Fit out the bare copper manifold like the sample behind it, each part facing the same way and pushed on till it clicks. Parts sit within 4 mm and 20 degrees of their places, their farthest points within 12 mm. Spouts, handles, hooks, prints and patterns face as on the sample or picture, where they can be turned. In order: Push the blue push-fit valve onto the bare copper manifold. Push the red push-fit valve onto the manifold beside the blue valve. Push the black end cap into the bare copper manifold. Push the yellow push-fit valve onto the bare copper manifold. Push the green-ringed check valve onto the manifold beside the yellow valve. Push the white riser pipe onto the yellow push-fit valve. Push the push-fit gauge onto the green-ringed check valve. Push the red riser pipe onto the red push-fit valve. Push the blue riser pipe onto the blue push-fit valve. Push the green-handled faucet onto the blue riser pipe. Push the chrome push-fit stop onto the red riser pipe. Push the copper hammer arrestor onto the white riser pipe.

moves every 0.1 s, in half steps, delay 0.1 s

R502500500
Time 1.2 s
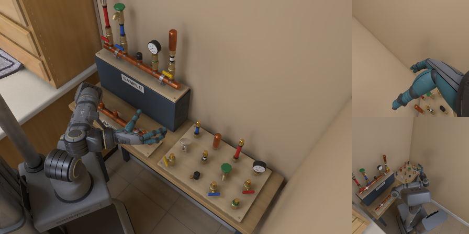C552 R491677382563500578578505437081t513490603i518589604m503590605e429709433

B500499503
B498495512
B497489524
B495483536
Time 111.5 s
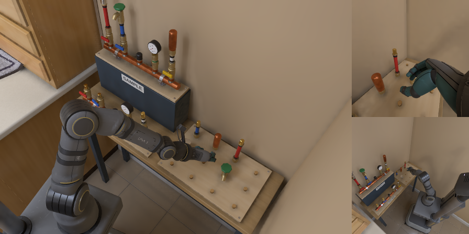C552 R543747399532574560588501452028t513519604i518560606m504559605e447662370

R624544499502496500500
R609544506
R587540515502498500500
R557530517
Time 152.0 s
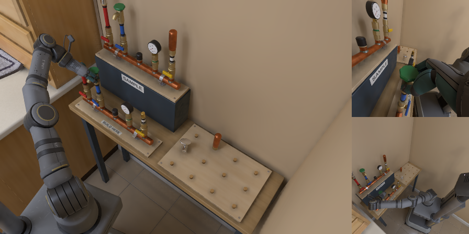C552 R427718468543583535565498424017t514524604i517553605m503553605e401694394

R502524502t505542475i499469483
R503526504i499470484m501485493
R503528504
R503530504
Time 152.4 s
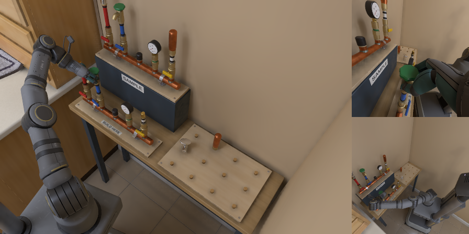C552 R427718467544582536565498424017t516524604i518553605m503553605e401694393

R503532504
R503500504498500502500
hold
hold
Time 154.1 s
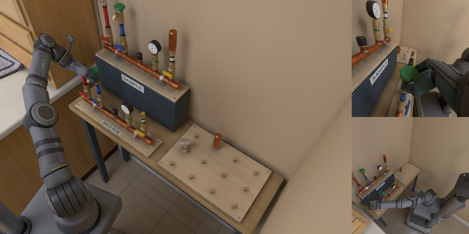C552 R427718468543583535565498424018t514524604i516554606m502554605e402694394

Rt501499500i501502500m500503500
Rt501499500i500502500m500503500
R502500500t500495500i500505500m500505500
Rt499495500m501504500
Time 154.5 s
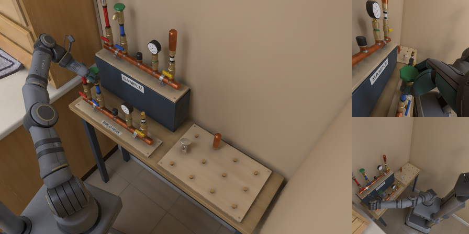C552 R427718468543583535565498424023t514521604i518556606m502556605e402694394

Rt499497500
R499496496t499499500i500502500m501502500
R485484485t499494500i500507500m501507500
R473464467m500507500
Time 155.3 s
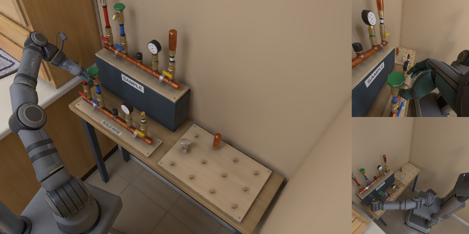C552 R423709460542583537568499426043t513512604i518567606m503567605e395685384

R594450422502474498500
R609464425502472498500
R616482427504470497500
R619494431504470497500e569432390
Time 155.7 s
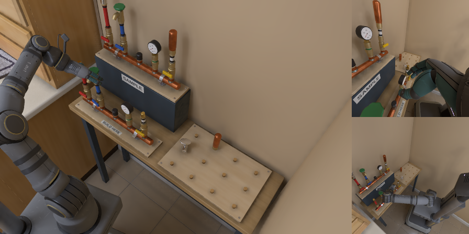C552 R439698445536582546579499439042t513512604i518566606m503566605e399663357

R621510434504470497500e563450399
R622522438502470498500
R620532439502468498500
R619536441504466497500
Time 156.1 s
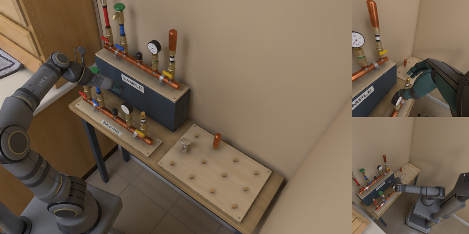C552 R459700434527580553589499455042t513512604i518566606m503566605e406657341

R617540441506466499500e476512460
R617544443506468499500e480510482
R615550446506468499500e498502498
R608554451506468499500e524490505
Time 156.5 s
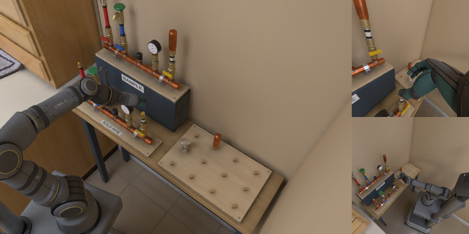C552 R476706425517579559596500472042t513512604i518566606m503566605e404658336

R588550462506474499500e531486512
R564538473504480497500e528488519
R547530480502486498500e521492522
R542528483502486500500e521492524
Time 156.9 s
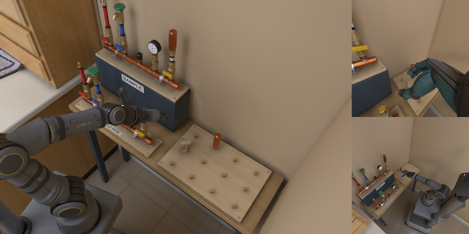C552 R493715418506577564599500490042t513512604i518566606m503566605e409656339

R542530483502488500500e527492523
R543530483502488500500e535490521
R542532483502488498500e540490518
R540534486502486500500e548490517
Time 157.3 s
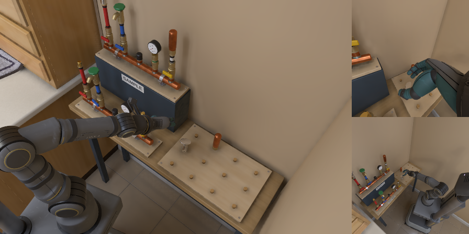C552 R499720415502576565600501496042t513512604i518566606m503566605e413654342

R540534486502486500500e554492514
R542534487502486500500e561492510
R554550483502482500500e589494508
R569572478504478499500
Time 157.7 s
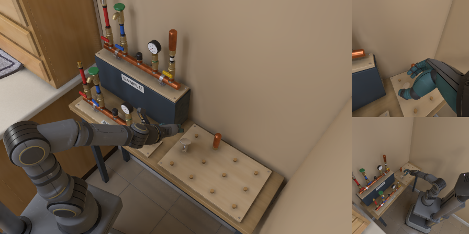C552 R505726412496575566600501504042t513512604i518566606m503566605e422653344

R581592475504474499500e671516467
R582602479504472499500e687542437
R573606489504474499500e682568422
R559610500504476499500e666592421
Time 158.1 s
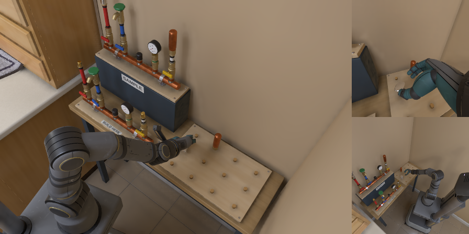C552 R517741408487574566598501519042t513512604i518566606m503566605e449655340

R540600514504482499500e630590445
R519582525502488500500e591574475
R505552524
R499526515
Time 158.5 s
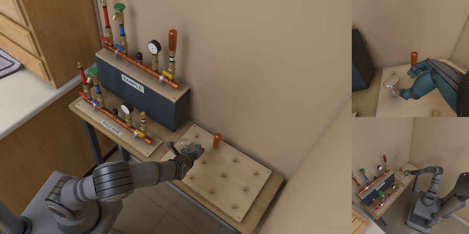C552 R525758409479572566595500530042t513512604i518566606m503566605e473670329

hold
hold
hold
R496508511500498500500e507508505
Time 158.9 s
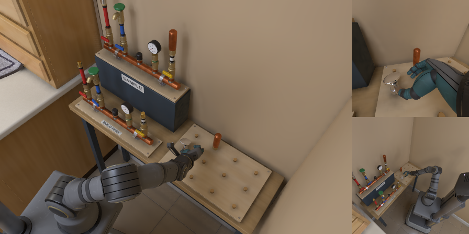C552 R525761411478573565595500531042t513512604i518566606m503566605e476672330

R491518524e515514511
R485530538e521520524
R483536544500498500500t500503500i500497500m500497500e523520534
R484534540t500505500i500495500m500495500e520518539
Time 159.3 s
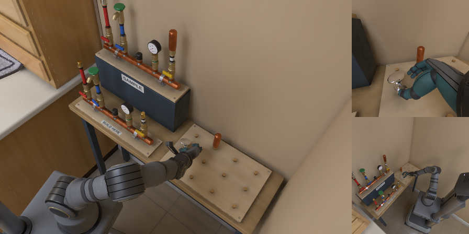C552 R524765415478572565595500532042t513512604i518566606m503566605e478674332

R488528533t500505500i500494500m500495500e513512534
Rt500504500i500494500m500495500
R498508509t500504500i500494500m500495500
Rt500504500i500493500m500495500
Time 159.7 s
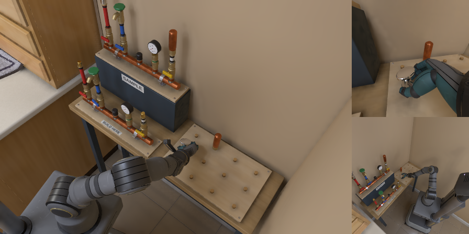C552 R522769420477572565594500533030t513517604i518559606m503560605e481677338

Rt500504500i500493500m500495500
Rt499504500i500493500m500495500
Rt499504500i500499499m500495500
Rt499500500m500495500
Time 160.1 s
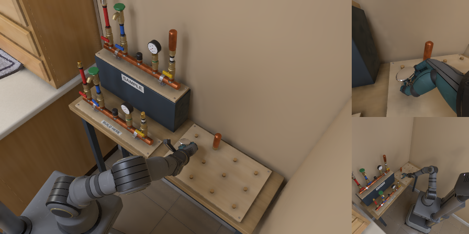C552 R522769421477572565595500533020t513521605i518553606m503554605e481677338

Rt500503500i499495499m500499500
Rt501508498i499490498m500498499
Rt501513497i499488497m500497498
Rt501514496i499488496m500496498e495492513
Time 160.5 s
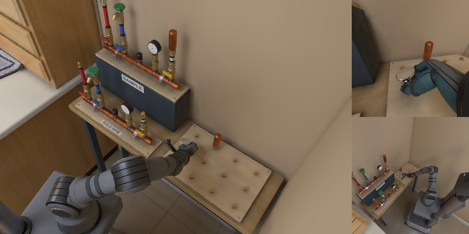C552 R522769421477572565595500533018t513522605i518552606m503553606e481677338

R498498500e492488520
R498482500e486482509
R498460500i500488496e481478486
R489430506500502500500e465462477
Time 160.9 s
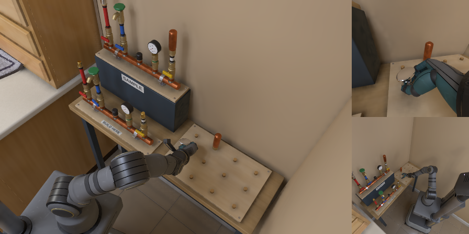C552 R522768421477572565595500533018t512523604i517552606m503553605e480675340

R478404511500506500500t502509497i500491497e440442484
R459390521498510500500i499491497e413426503
R445388530498512498500t503511497i499490497e390422522
R430394537498514498500t503513497i499490497e374428534
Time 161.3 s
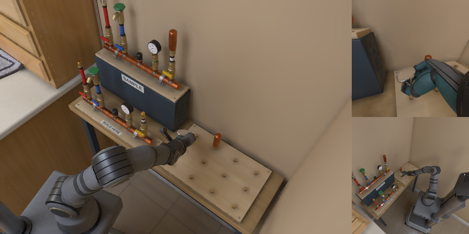C552 R516749423481573566596500528018t512522604i518551606m503552605e465663339

R423398542498514500500t503514497i499489497e366440533
R419406543498514500500
R417414543498514500500
R417424543498514500500
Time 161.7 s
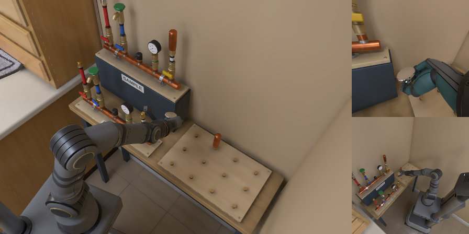C552 R502732431487574566598500519017t512522604i518552606m503552605e442654345

R417428543498514498500e391492508
R415428546498514500500e411500492
R410424549500516498500e423508483
R403422553500518500500
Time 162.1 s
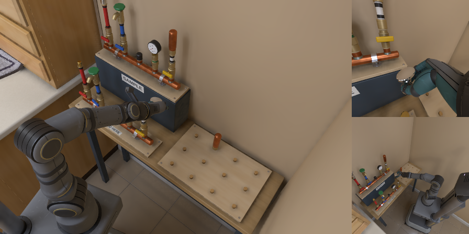C552 R490722438492575566599500512017t512522604i518552606m503552605e428652346

R399430553500518500500
R395434556498518500500
R395440556498518500500
R393444557498518500500
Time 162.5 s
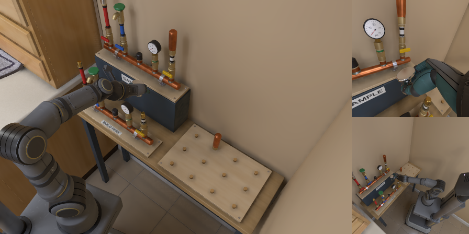C552 R472709447500575566600500501017t512522604i518552606m503552605e418654344

R395448556498518500500
R395446556498516500500e490508541
R393450557500516500500e454520554
R386460560498514500500e434532565
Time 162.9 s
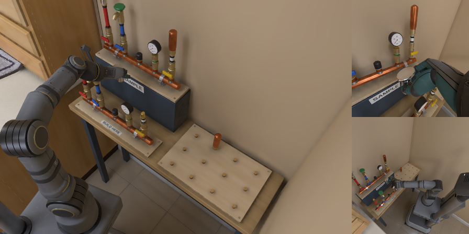C552 R454700457507576565599500489017t512522604i518552606m503552605e418654349

R380472563496514501500e441538573
R382478563496514503500e453544581
R382484563498514502500e463552587
R384490560498512502500e470562592
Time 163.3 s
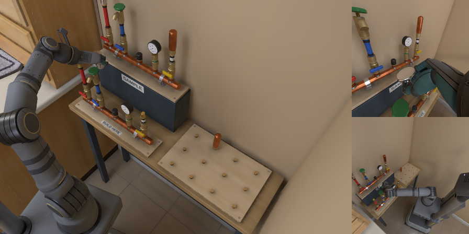C552 R431694469514577562598500479017t512522604i518552606m503552605e405663365

R388502560498510502500e477572599
R399514553500508502500e483578595
R424528540500506502500e490568573
R452530526e495548548
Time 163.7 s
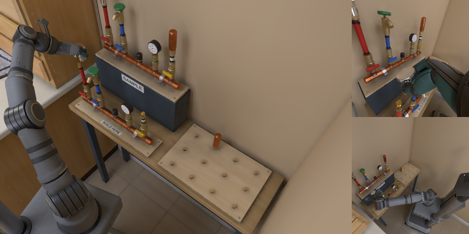C552 R413696478517578560596500473017t512522604i518552606m503552605e402675381

R478520513
hold
hold
R502498500
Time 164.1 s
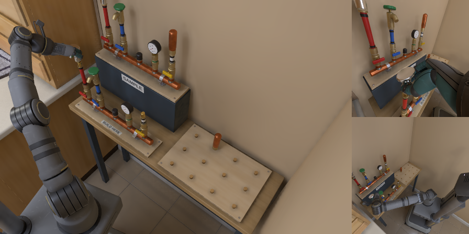C552 R410699480517578561596500473017t512522604i518552606m503552605e402678384

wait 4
R504496499
hold
hold
hold
R504500499502500500500
R505504497506500499500
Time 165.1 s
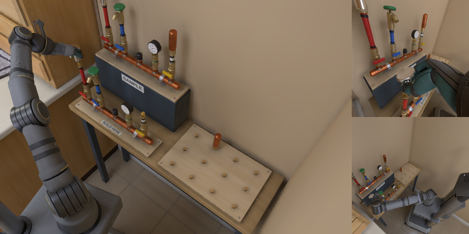C552 R410699480517578561596500473017t512522604i518552606m503552605e402678384

R505510497510498500500
R504512497510498500500
R504512497e506486489
R502512498e507492496
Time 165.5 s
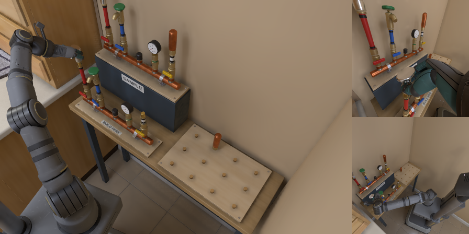C552 R410700480517575564596501474017t512522604i518552606m503552605e402675381

R502514500
R502514500
R502512500
R502512500
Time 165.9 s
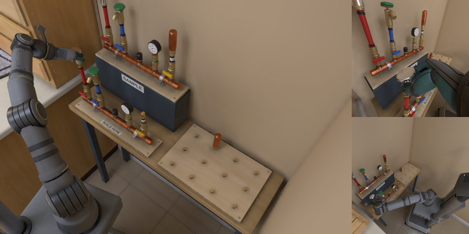C552 R410703480517574565596501474017t512522604i518552606m503552605e402674380

R502512500
R502512500
R504510499
R504508499
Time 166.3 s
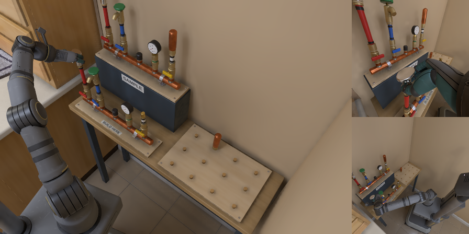C552 R410705480517574565596501474017t512522604i518552606m503552605e402674380

R502508500
R502506500
Ri500488495m500499499
hold
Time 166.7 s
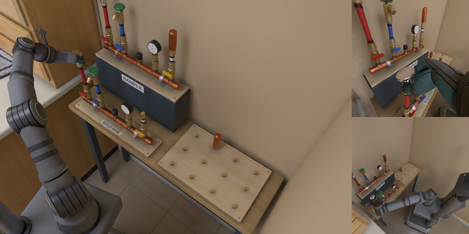C552 R410706480517574565596501474017t513522604i518551606m503552605e402674380

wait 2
Rt501518494i498486495m500497500
R502508502t503532486i497478489m500492497
R502514502t505542476i497470483m501488495
R502518502t506542475i497469482m501487494
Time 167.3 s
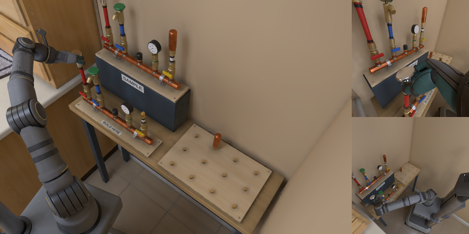C552 R410706480517574565596501474017t513523604i519551606m503552605e402674380

R502522502
R503526504
R503528504
R503530505
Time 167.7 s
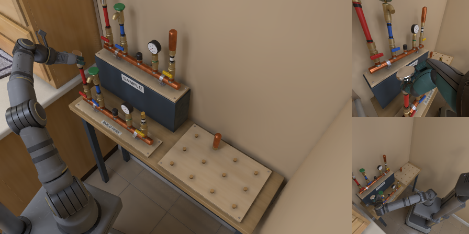C552 R410707479517573566596501474016t514523604i519551606m504552604e402674380

R503532505
R501534506
R503500505498500500500
hold
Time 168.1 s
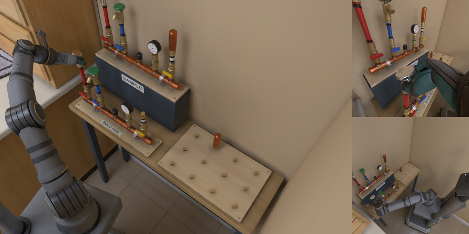C552 R410707479517573567597501474016t515523604i519551606m505552604e402674380

R503502505
hold
hold
hold
R503500504496500503500
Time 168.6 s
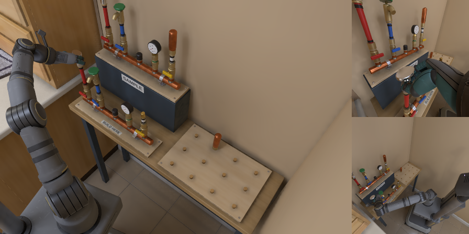C552 R410707480518573566596501474016t514524604i518551606m504552604e402674380

R505496503m500486494
R505494503
R504496501
hold
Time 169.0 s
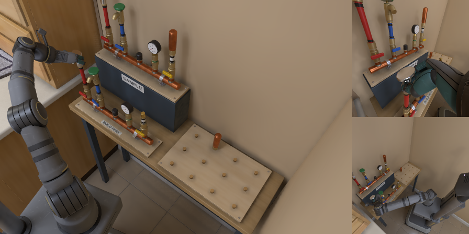C552 R410706480517575564596501474016t512524604i518551606m502552604e403675381

hold
R502496500
R502494500
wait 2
R504496499t506534484i499476488m502489495
R504500499t502512496i499491497m501496498
Rt500499500i500501500m500501500
Rt500499500i501501500m499502500
Rt500499500i501502500m499503501
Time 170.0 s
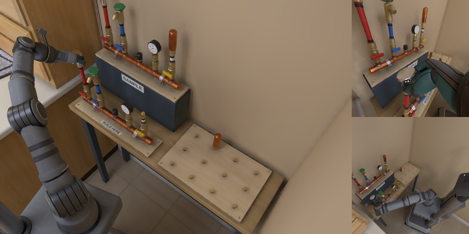C552 R410706480517574565596501474018t511522604i517552606m502552604e403674381

Rt501499500i500502500m500503501
Rt501496499i500507499m500506500
Rt501497500i500506500m501504500
Rt501499500i500504500
